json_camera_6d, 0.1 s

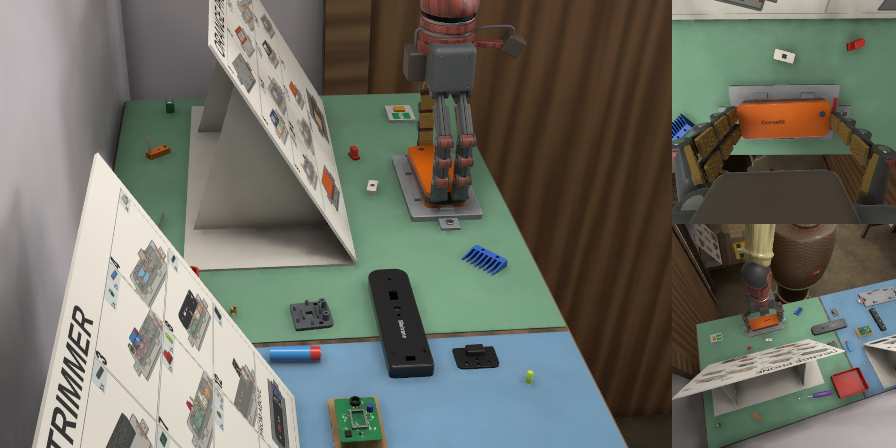R 127 -69 1217, -1 85 53, -14 -53 84, 121. Base. Camera 1418, 2 -85 -53
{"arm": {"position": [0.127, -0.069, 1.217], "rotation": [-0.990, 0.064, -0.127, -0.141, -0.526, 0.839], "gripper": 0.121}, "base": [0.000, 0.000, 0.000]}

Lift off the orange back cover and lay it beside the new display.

{"arm": {"position": [0.126, -0.071, 1.216], "rotation": [-0.979, 0.097, -0.177, -0.201, -0.521, 0.829], "gripper": 0.112}, "base": [0.000, 0.000, 0.000]}
